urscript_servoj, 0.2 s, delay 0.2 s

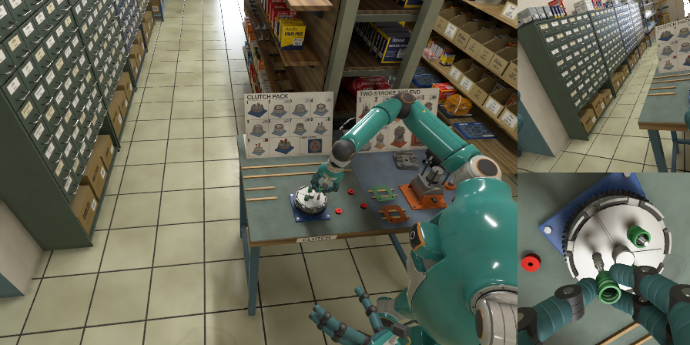R joints 107 61 -92 106 92 -79 69, 484 -189 129, 16 -14 -98, 99 -3 17, 7, tips 0 -12 145, 12 12 146, -12 12 146. L joints -6 52 53 137 -76 53 -124, 360 335 337, 81 -58 -7, -56 -75 -36, 126, tips 0 75 145, 12 -74 147, -12 -74 147. Torso joints 477. Base. Camera 445 679 1011, 23 -68 -70, -93 -36 4
servoj([1.8748, 1.0672, -1.6139, 1.8545, 1.6018, -1.3853, 1.2053]) # right
rq_move(240) # right
set_thumb([0.000, -0.012, 0.145]) # right
set_index([0.012, 0.012, 0.146]) # right
set_middle([-0.012, 0.012, 0.146]) # right
servoj([-0.1095, 0.9059, 0.9279, 2.3980, -1.3338, 0.9291, -2.1629]) # left
rq_move(0) # left
set_thumb([0.000, 0.075, 0.145]) # left
set_index([0.012, -0.074, 0.147]) # left
set_middle([-0.012, -0.074, 0.147]) # left
set_torso([0.477])
set_base([0.000, 0.000, 0.0000])

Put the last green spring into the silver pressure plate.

servoj([1.8224, 1.0585, -1.6228, 1.8550, 1.5697, -1.3397, 1.2123]) # right
rq_move(255) # right
set_thumb([0.000, -0.006, 0.142]) # right
set_index([0.012, 0.006, 0.144]) # right
set_middle([-0.012, 0.008, 0.145]) # right
servoj([-0.1093, 0.9062, 0.9280, 2.3986, -1.3342, 0.9288, -2.1621]) # left
set_base([0.000, 0.000, -0.0001])
